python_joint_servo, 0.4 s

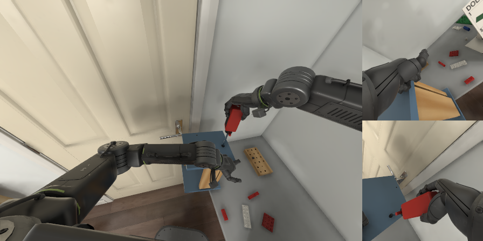R joints 99 58 -91 120 78 -59 28, 490 -143 1258, 4 -2 -100, 77 63 2, 34, tips -5 17 101, 24 57 107, 12 70 108, -12 61 104, -24 56 92. L joints 51 13 -81 109 40 -65 20, 357 -138 1056, 0 -1 -100, -33 94 -1, 0, tips 62 -73 57, 18 -35 53, -1 -75 65, -8 -31 49, -17 -31 46. Torso joints 928. Base. Camera 131 7 1599, 68 8 -73, 12 -99 0
right.servo_j([1.723, 1.007, -1.594, 2.103, 1.368, -1.035, 0.482])
right.gripper.move(0.034)
right.move_thumb(-0.005, 0.017, 0.101)
right.move_index(0.024, 0.057, 0.107)
right.move_middle(0.012, 0.070, 0.108)
right.move_ring(-0.012, 0.061, 0.104)
right.move_little(-0.024, 0.056, 0.092)
left.servo_j([0.883, 0.226, -1.419, 1.898, 0.706, -1.128, 0.354])
left.gripper.move(0.000)
left.move_thumb(0.062, -0.073, 0.057)
left.move_index(0.018, -0.035, 0.053)
left.move_middle(-0.001, -0.075, 0.065)
left.move_ring(-0.008, -0.031, 0.049)
left.move_little(-0.017, -0.031, 0.046)
torso.move(0.928)
base.move(0.000, 0.000, 0.000)

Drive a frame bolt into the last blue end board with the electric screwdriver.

right.servo_j([1.740, 1.002, -1.586, 2.109, 1.354, -1.064, 0.524])
right.gripper.move(0.023)
right.move_thumb(0.016, 0.050, 0.092)
right.move_index(0.022, 0.052, 0.106)
right.move_middle(0.005, 0.052, 0.104)
right.move_ring(-0.011, 0.053, 0.102)
right.move_little(-0.023, 0.056, 0.092)
left.servo_j([0.880, 0.224, -1.423, 1.897, 0.699, -1.133, 0.357])
left.move_index(0.018, -0.035, 0.054)
left.move_middle(-0.001, -0.074, 0.064)
left.move_ring(-0.009, -0.031, 0.049)
